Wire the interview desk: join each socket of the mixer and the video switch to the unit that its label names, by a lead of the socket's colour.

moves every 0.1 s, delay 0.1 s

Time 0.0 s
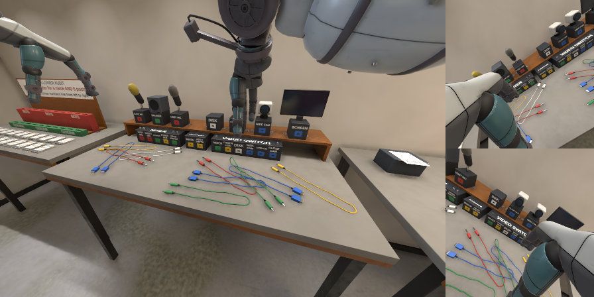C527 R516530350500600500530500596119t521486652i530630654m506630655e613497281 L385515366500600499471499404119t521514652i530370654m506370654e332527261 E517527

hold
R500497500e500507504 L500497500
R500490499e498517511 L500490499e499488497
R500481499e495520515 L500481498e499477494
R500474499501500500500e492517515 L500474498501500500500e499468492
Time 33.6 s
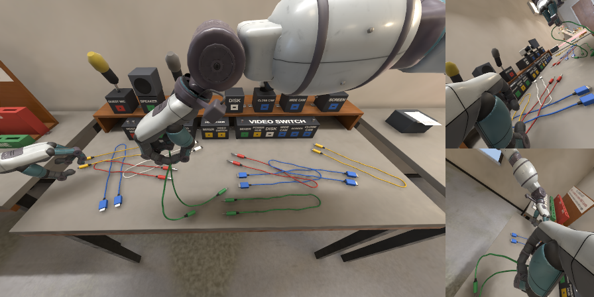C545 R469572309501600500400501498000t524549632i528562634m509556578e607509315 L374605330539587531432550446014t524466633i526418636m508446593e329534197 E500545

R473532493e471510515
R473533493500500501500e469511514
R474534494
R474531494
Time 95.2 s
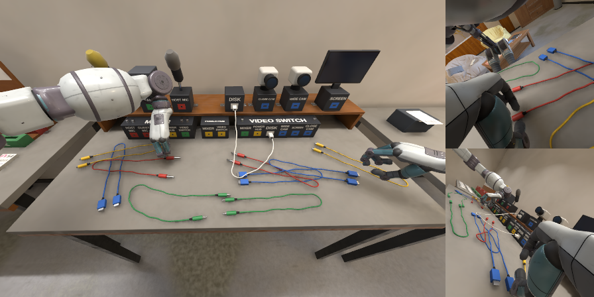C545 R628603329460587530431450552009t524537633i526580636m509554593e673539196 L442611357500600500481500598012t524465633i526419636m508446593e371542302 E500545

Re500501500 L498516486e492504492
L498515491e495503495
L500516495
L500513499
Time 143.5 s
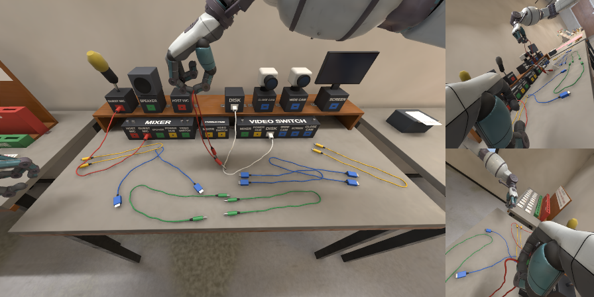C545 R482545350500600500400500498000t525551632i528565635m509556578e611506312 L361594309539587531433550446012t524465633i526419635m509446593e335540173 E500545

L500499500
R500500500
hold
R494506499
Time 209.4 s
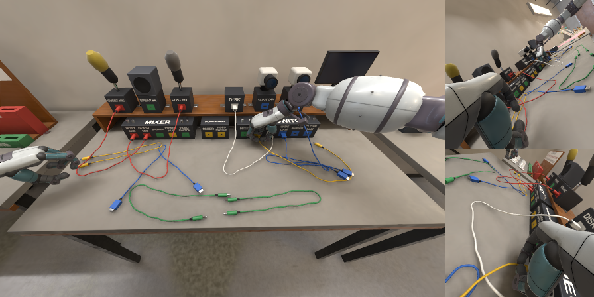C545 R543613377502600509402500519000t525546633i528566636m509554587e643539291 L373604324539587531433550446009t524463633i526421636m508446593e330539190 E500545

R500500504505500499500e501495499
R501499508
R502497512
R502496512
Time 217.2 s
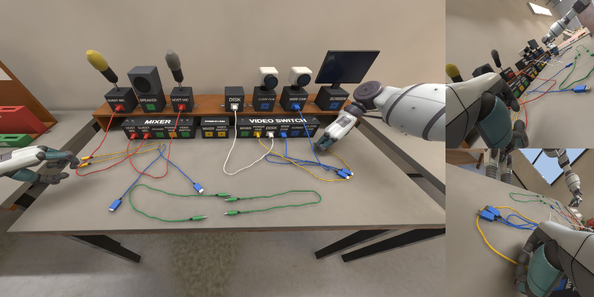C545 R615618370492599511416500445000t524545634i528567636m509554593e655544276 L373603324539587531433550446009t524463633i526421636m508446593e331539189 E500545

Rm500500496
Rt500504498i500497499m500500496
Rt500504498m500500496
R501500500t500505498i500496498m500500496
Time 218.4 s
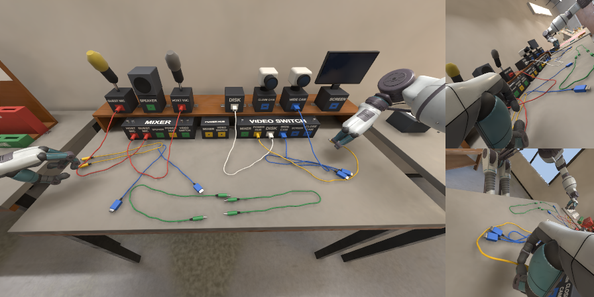C545 R623605359494599512414501449000t524546633i528567636m509555582e661540265 L373604324539587531433550446009t524463633i526421636m508446593e330539190 E500545

R521489450499507500500m500500501e521496444
R509486448498507500500e518496444
R493485449498507500500m500499502
R478483453498507500500
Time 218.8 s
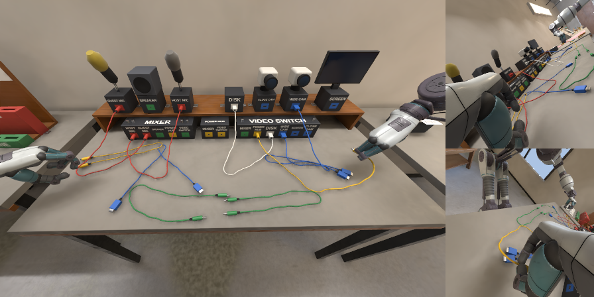C545 R630601339496599511409501458000t524547633i528566636m509555583e670537243 L373604324539587531433550446009t524463633i526421636m508446593e330539189 E500545

R464483461498507500500m500500502
R456484469498506500500m500500502
R449487479498506501500
R445489487499506501500
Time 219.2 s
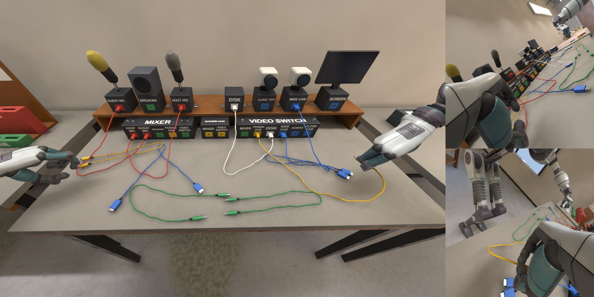C545 R616594324498599510406502466000t524547633i528566636m509554585e673537227 L373604324539587531433550446009t524463633i526421636m508446593e330539189 E500545

R442492495499506501500
R442493501499506501500
R441494505498506501500e496496528
R442495508499506501500e494496531
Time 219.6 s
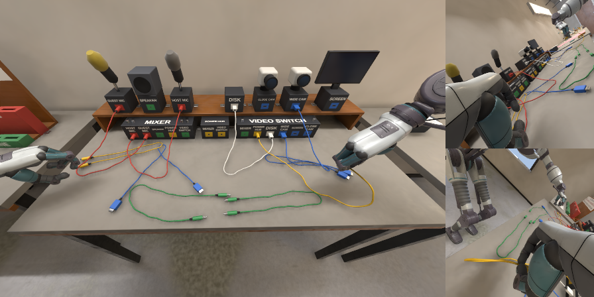C545 R594591322499600509403501475000t524547633i528566636m509554585e673536230 L373604324539587531433550446009t524463633i526421636m508446593e330539189 E500545

R441495509499506501500e492494536
R442496509499506501500
R441495510499507501500
R441496510500507501500
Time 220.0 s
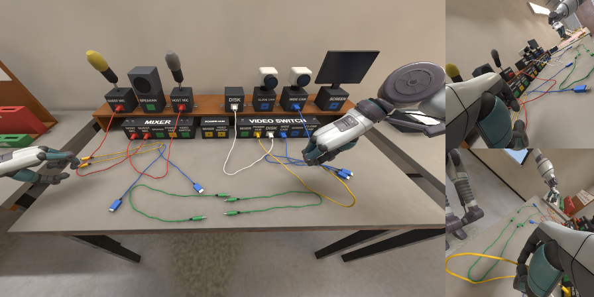C545 R571589325500600507401501483000t524547633i528566636m509554585e670534244 L373604324539587531433550446009t524463633i526421636m508446593e330539189 E500545

R441497511500507501500
R442498511500506501500e481495545
R442500512499507501500e478492546 Le501499499
R442502513499507501500e475492547
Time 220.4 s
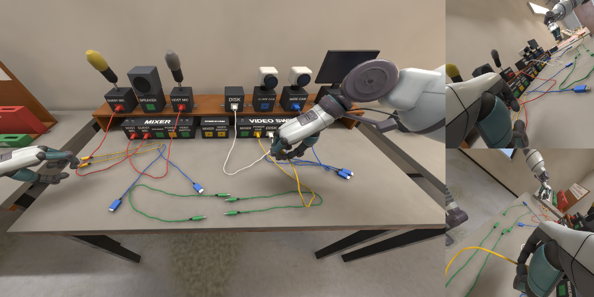C545 R548587328501600506400501493000t524547633i528566636m509554585e663532260 L373603324539587531432550446009t524463633i526421636m508446593e330539189 E500545

R442506513499507501500e474496546
R444514513500507501500e471498545
R445520512500508501500e468501544
R447524512500507501500e469502541
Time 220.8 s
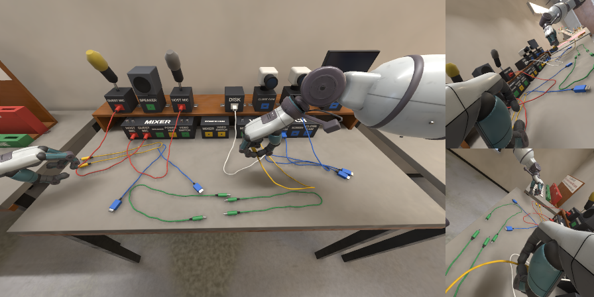C545 R526591333501600505400501503000t524547633i528566636m509554585e653531279 L373604324539587531433550446009t524463633i526421636m508446593e330539189 E500545

R450530514500507501500e465507541
R454530519500506501500e465509538
R461530529500505501500e465512535
R470527539500504501500e467514530
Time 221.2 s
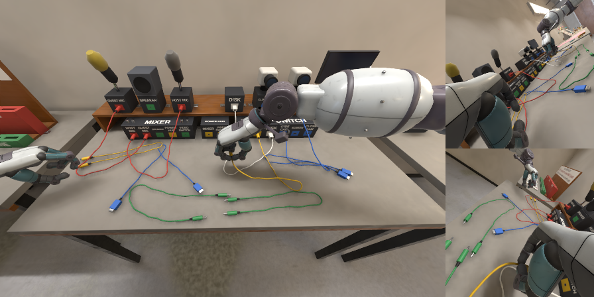C545 R508602339501600503401501512000t524547633i528566636m509554585e639533295 L373604324539587531433550446009t524463633i526421636m508446593e330539189 E500545

R482523548e472513524
R492517552e478512518
R498513547e482511514
R499510539e485509511
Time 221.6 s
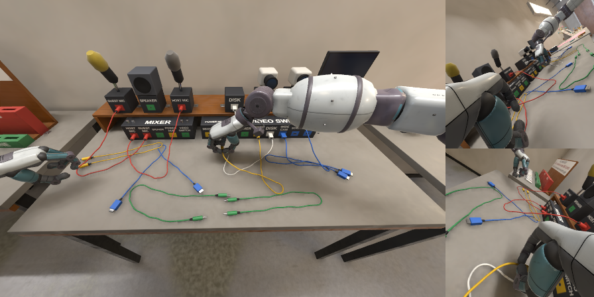C545 R502610358501600502401500515000t524547633i528566636m509554585e628538305 L373604324539587531433550446009t524463633i526421636m508446593e330539190 E500545

R498507531
R499505524
R499504514
hold
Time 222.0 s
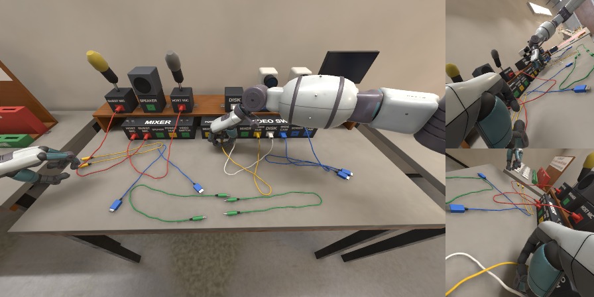C545 R501613369501600503401500514000t524547633i528566636m509554585e622541309 L373604324539587531433550446009t524463633i526421636m508446593e330539190 E500545

R500500501
Rm500500499
Rm500501498
R500499503m500501497
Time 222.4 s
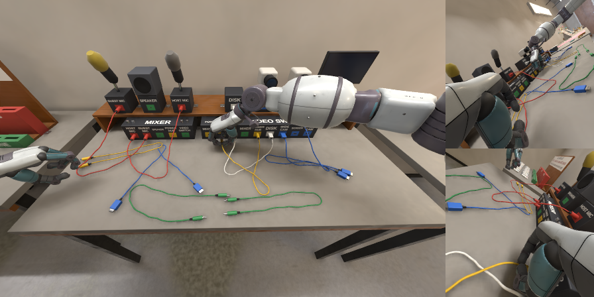C545 R501613370501600503401500515000t524547633i528566636m509554585e622542310 L373604324539587531433550446009t524463633i526421636m508446593e330539190 E500545

R500498509
R499498513
R499499513
R499500510501500500500
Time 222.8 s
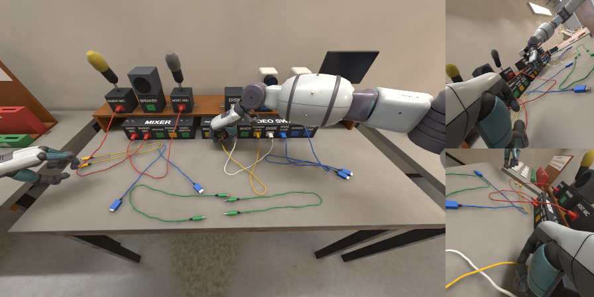C545 R501613374501600503401500515000t524547633i528566636m509555582e620542310 L373604324539587531433550446009t524463633i526421636m508446593e330539190 E500545

R498502508
R499503505
R499502503
Rm500500499
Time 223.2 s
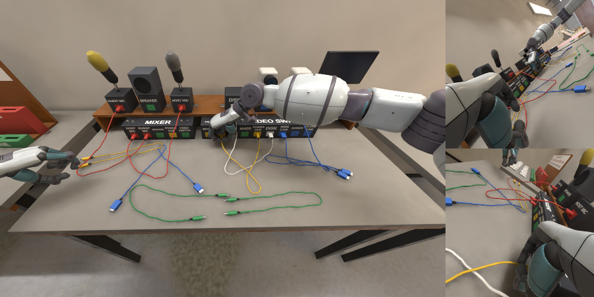C545 R500613376501600504401500515000t524547633i528566636m509555582e618543312 L373604324539587531433550446009t524463633i526421636m508446593e330539190 E500545

hold
Rm500500501
Rm500499502
R501500501501500500500m500499504e501495500
R500500501503501499500
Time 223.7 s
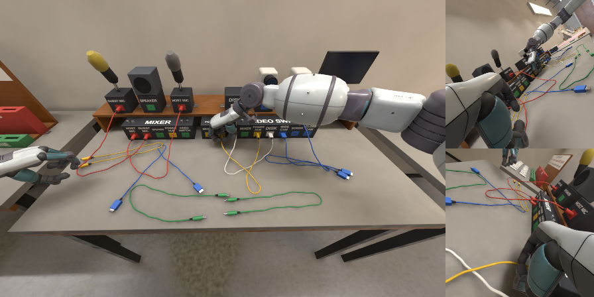C545 R500613376501600504401500515000t524547633i528566636m509555583e618543312 L373604324539587531433550446009t524463633i526421636m508446593e330539190 E500545

R500499501505501499500m500500503
R500499502505501499500m500500502
R501500503504501500500m500500502
R501500505503501500500
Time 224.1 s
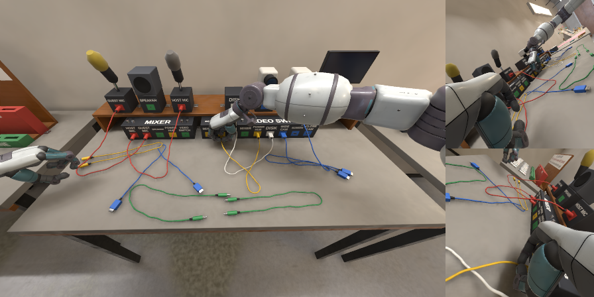C545 R500613377502599510401500516000t524547633i528566636m509554587e619540311 L373604324539587531433550446009t524463633i526421636m508446593e330539190 E500545

R501499509502501500500
R502498511
R501497511
R501496509
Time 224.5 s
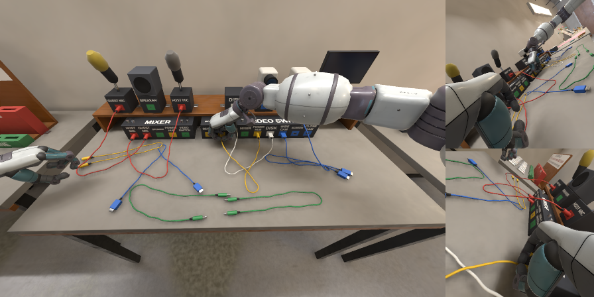C545 R501613379502599512401500517000t525546633i527567636m509554588e619540312 L373604324539587531433550446009t524463633i526421636m508446593e330539190 E500545

R500497509
R499499509
R501501509
R503502509
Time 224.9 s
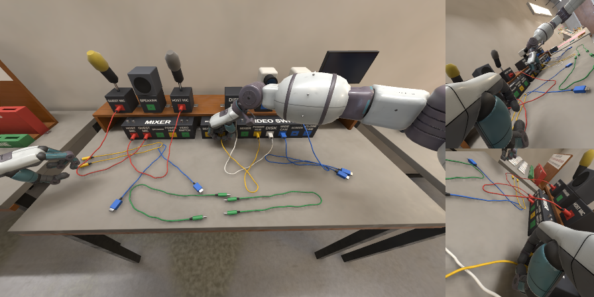C545 R500613380502599512401500516000t525546633i528566636m509554588e618541312 L373603325539587531433550446009t524463633i526421636m508446593e330539190 E500545

R505500509
R506498509
R504498509
R502498509
hold
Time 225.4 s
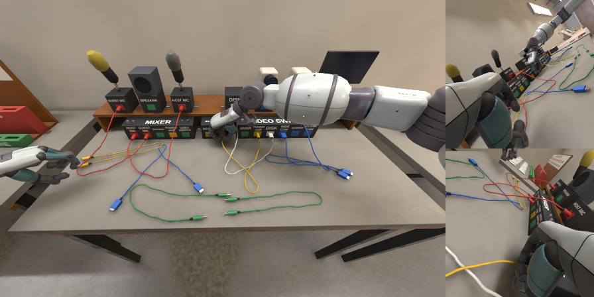C545 R501613379502599512401500516000t525546633i528567636m509554588e619541312 L373604325539587531433550446009t524463633i526421636m508446593e330539190 E500545

hold
R502498509
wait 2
R501499504
R499500500e500495500
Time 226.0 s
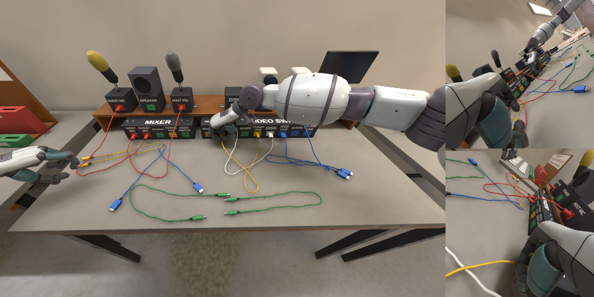C545 R501613379502599512401500516000t525546633i528566636m509554588e619541312 L373603325539587531433550446009t524463633i526421636m508446593e330539190 E500545

R499500499t499501499i500500498m500500501
Rt499496500i499507499m500500503
Rt500492501i499511499m500499504
Rt500492501i499511500m500500503
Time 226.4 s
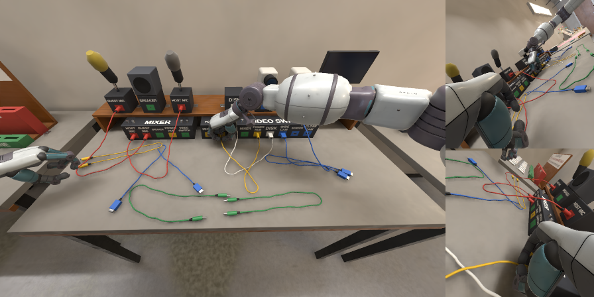C545 R500613379502599512401500517000t524544633i527570635m509554590e619540311 L373604324539587531433550446009t524463633i526421636m508446593e330539190 E500545

Rm500500503
Rm500501502
hold
R500499499
R500489495
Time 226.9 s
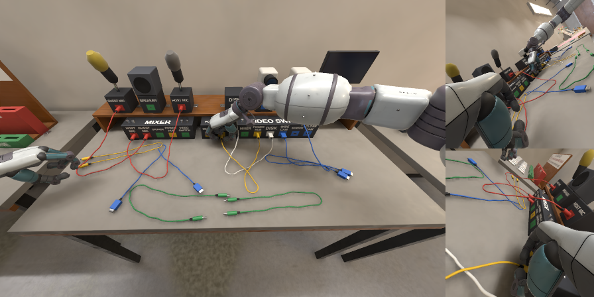C545 R500613379502599512401500517009t524537633i526579635m509554593e619540311 L373604324539587531433550446009t524463633i526421636m508446593e330539190 E500545

R500478488
R500471477
R501472465e514480490
R505475456500502499500
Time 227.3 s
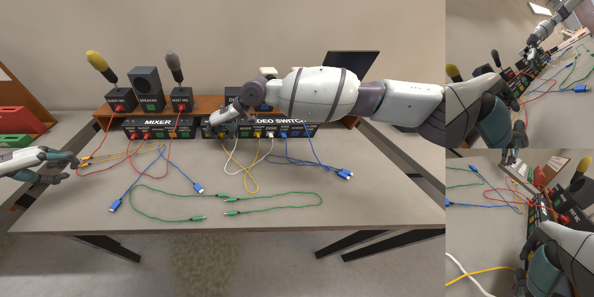C545 R500606374502599512401500517009t524537633i526579635m509554593e622537310 L373604324539587531433550446009t524463633i526421636m508446593e330539189 E500545

R511478452499506500500t500503500i500499500
R524481457499514500500t500505500i500496501
R538482467498521500500t500505500e540484464
R549482478498527500500t500500499i500499500e540485460
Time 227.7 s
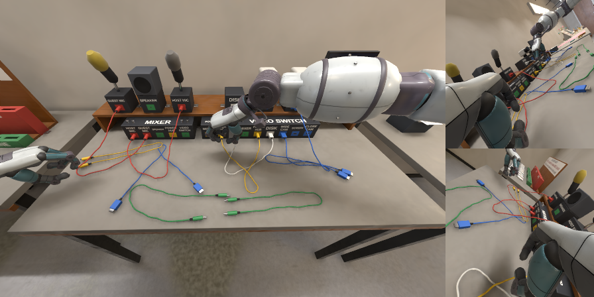C545 R505597356503599512403500526006t524540633i526578635m509554593e632529302 L373604324539587531433550446009t524463633i526421636m508446593e331539189 E500545

R553484485498530501500t500503498i500497498m500500498e538491458
R554486488498532501500t500499500i500498500m500500499e535495457
R555486490498533501500t500499500i500499500e532497458
R555488490498533500500t500505498i501494497m500500498e530499459
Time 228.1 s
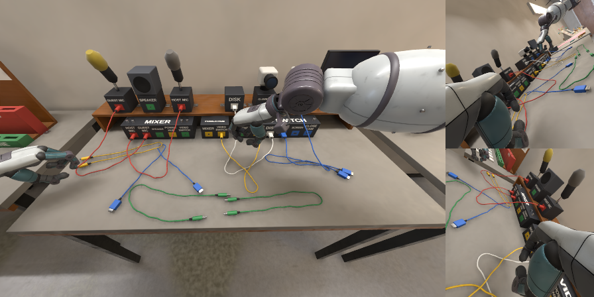C545 R525590349506599509421499562001t524542632i527574635m509554592e648525285 L373603324539587531433550446009t524463633i526421636m508446593e330539189 E500545

R556492490498533500500t500500501i500499500m500500501e525501461
R556496490499533500500t500502500i500498500m500500501e523504462
R556499490499533500500t500498502i500503502e521505463
R556503489499533500500i500502501e518507465
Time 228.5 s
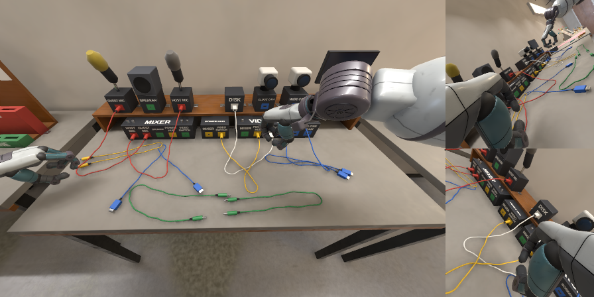C545 R547587344506600504457499590000t524543633i527572635m509554592e659526268 L373604324539587531433550446009t524463633i526421636m508446593e330539189 E500545

R556506489499533501500e515507466
R555511489499533501500
R555514490499533500500
R555519489499533500500
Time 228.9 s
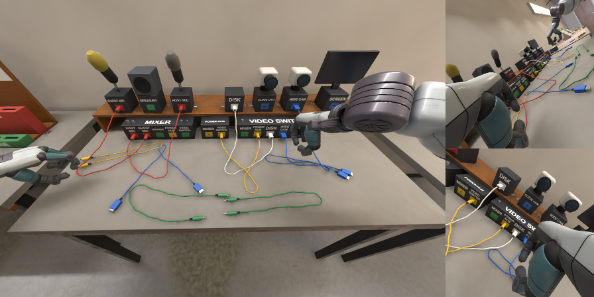C545 R569589340504600501501499600001t524543634i527574636m509554593e666529253 L373604324539587531433550446009t524463633i526421636m508446593e330539190 E500545

R555521489499533500500
R554523489500533500500
R553523490500532500500e505506481
R552525490500531500500e504504483
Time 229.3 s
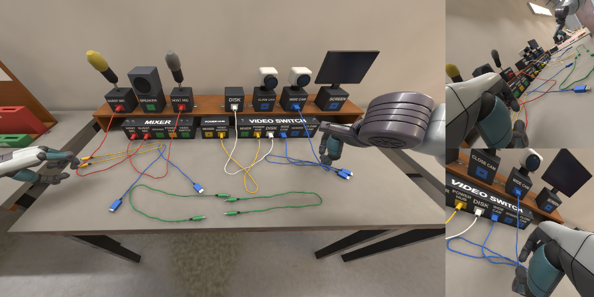C545 R588595335502600499540500592001t524543634i527574636m509554593e670534242 L373604324539587531433550446009t524463633i526421636m508446593e330539190 E500545

R547525491500528500500
R532528494499520499500
R517527497499510499500
R505519500499503499500
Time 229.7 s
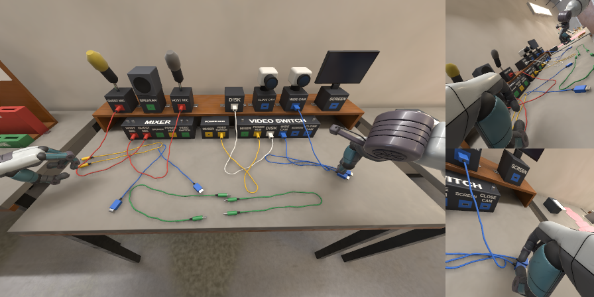C545 R609606331500600499574500567001t524543634i527574636m509554593e672536235 L373604324539587531433550446009t524463633i526421636m508446593e330539190 E500545

hold
R500501500
hold
R500501500
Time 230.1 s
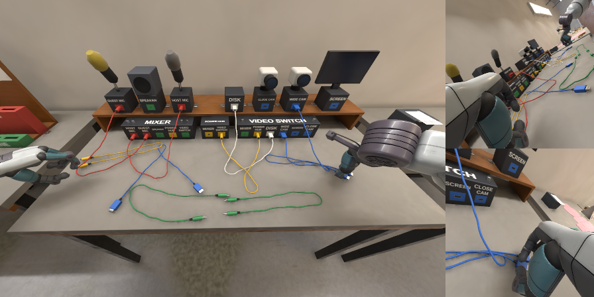C545 R610610331501600499576500565001t524543634i527574636m509554593e672537236 L373604324539587531433550446009t524463633i526421636m508446593e330539189 E500545

hold
hold
R500500501
hold
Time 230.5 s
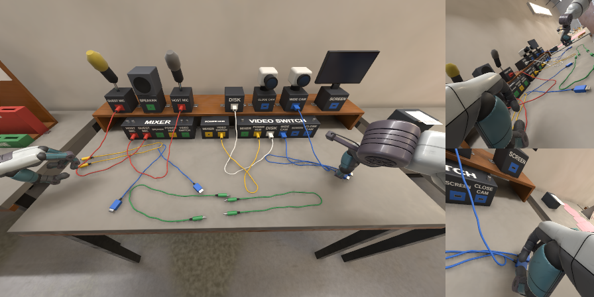C545 R610611331501600499576500565001t524543634i527574636m509554593e671537236 L373604324539587531433550446009t524463633i526421636m508446593e330539189 E500545

hold
hold
R502507509
R504514518500499500500
R504520518
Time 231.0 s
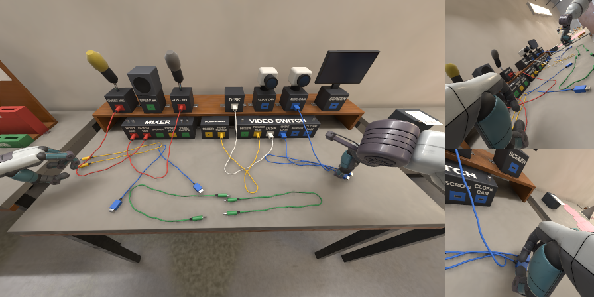C545 R610611332501600499576500565001t524543634i527574636m509554593e671537237 L373604324539587531433550446009t524463633i526421636m508446593e330539190 E500545

R504521510
R504515501
R505509495
R504504495
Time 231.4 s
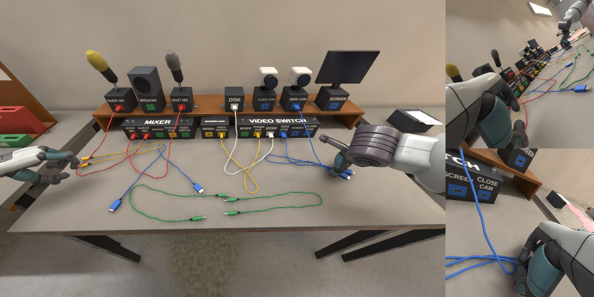C545 R612619337501600498576500565001t524543634i527573635m509554593e670538240 L373604324539587531433550446009t524463633i526421636m508446593e330539189 E500545

Ri499501501
hold
Rt500502500i499500502
Rt500506500i500497502
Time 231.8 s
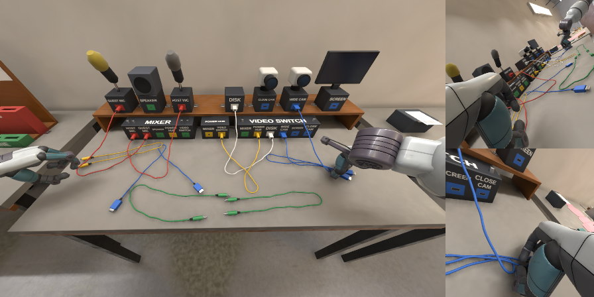C545 R613619336501600499575500566000t524542634i527572634m509554593e671539239 L373604324539587531433550446009t524463633i526421636m508446593e330539190 E500545

hold
Rt500505499i500502501
Rt500504500
Rt500504500
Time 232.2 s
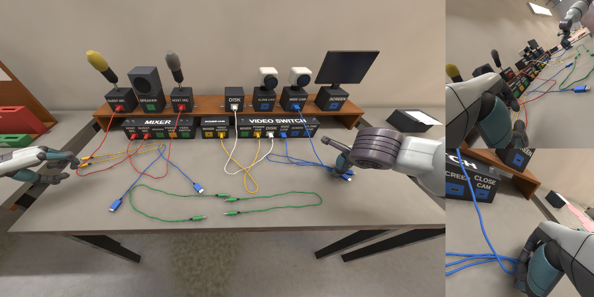C545 R613619336501600499576500565000t524548634i527570634m509554593e671539239 L373604324539587531433550446009t524463633i526421636m508446593e330539190 E500545

Rt500504500
Rt500505500
Rt500502499
Rt501503498i500499501m500500499
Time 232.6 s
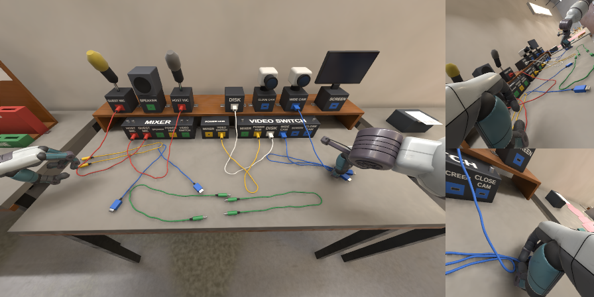C545 R613619336501600499576500566000t524551634i528572634m509554593e671539239 L373604324539587531433550446009t524463633i526421636m508446593e330539190 E500545

Ri500498500m500500497
Rt500504498i500497500m500499496
Rt500503498i500498500m500500496
Rm500500497
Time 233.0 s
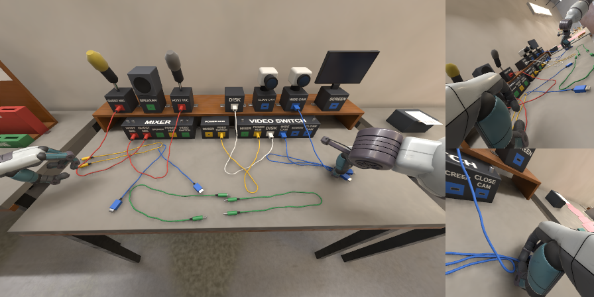C545 R613619336501600499576500565000t524552634i528571634m509554590e671539239 L373604324539587531433550446009t524463633i526421636m508446593e330539190 E500545

Rm500500498
Rt501504498i500498500m500500498
R500499499t501505497m500500497
R500493499i500497500
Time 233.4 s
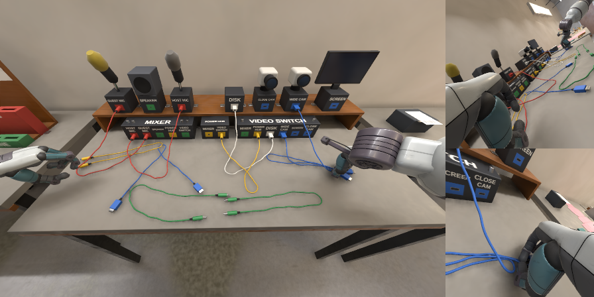C545 R613619336501600499576500565000t524551634i527571634m509554587e671539239 L373604324539587531433550446009t524463633i526421636m508446593e330539190 E500545

R500487499m500500497
R500483500
R500487500m500501497
R500493500m500501497
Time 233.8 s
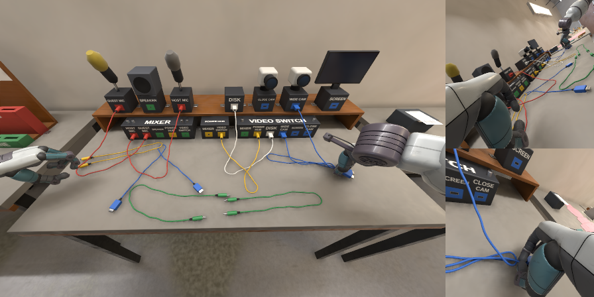C545 R613615336501600499576500565000t524552633i527570634m509554583e671538238 L373604324539587531433550446009t524463633i526421636m508446593e330539189 E500545

Rm500501497
hold
Rt501505498m500500498
Ri501497499
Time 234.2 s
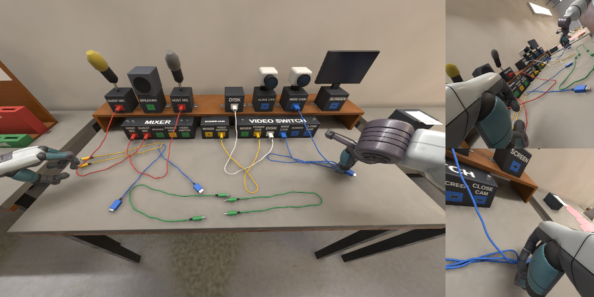C545 R613613336501600499576500565000t524552633i527570634m509556580e671538237 L373604324539587531433550446009t524463633i526421636m508446593e330539189 E500545

Rt501505497
Rt501505497i501496498
R500500499
Rt500506497
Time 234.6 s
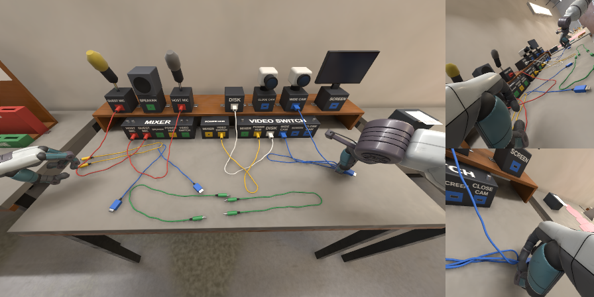C545 R613613336501600498576500565000t525553633i528570635m509555579e671538237 L373604324539587531433550446009t524463633i526421636m508446593e330539189 E500545

Ri500495498
hold
hold
R500491500
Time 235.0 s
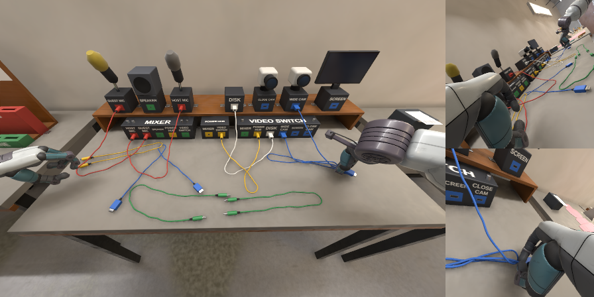C545 R613613336501600499576500565000t524553633i527570635m509555579e671538237 L373604324539587531433550446009t524463633i526421636m508446593e330539189 E500545

R500482500500499500500
R501471500500496500500t501507496i501494497
R503469499500492500500
R506478498500485499500
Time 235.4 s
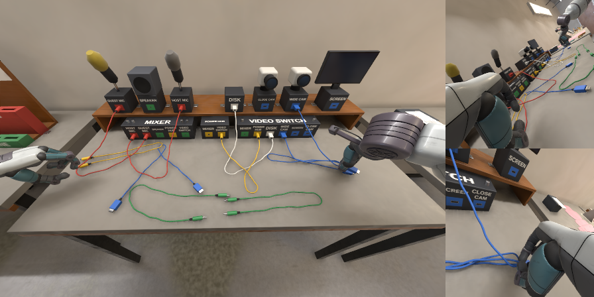C545 R613607336501600498574500567000t524553633i527570635m509555579e672537235 L373604324539587531433550446009t524463633i526421636m508446593e330539189 E500545

R508493496500478500500
R511503496500475500500t501508496i501493497
R511505496501474500500
R510505497501474500500
